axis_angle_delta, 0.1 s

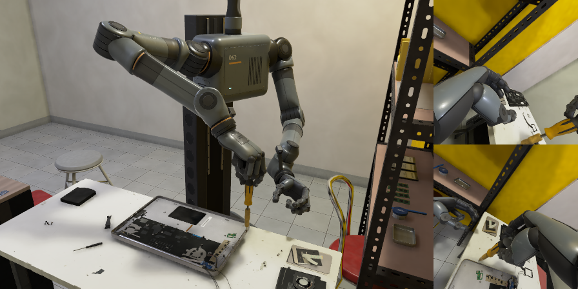R 529 -343 174, 6 1 -100, 96 27 6, 6, tips 17 31 123, 25 62 124, 6 45 63, -14 43 56. L 561 -226 81, 32 -95 -4, -94 -32 9, 40, tips 16 -18 123, 26 -75 124, 6 -75 124, -13 -40 67. Camera 1070 -865 582, -73 57 -38, 61 79 1

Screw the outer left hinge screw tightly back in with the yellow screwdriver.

right position: 0.0 0.1 0.0; rotation: 0.00 0.01 -1.00 8.8; gripper: 0.0; thumb: 0.4 1.5 -0.4; index: -0.1 -1.4 -0.5; middle: 0.0 0.0 0.0; ring: 0.0 0.0 0.0
left position: 0.0 0.0 0.0; gripper: 4.0; thumb: 0.0 0.0 0.0; index: 0.0 0.0 0.0; middle: 0.0 0.1 0.0; ring: 0.0 0.0 -0.1
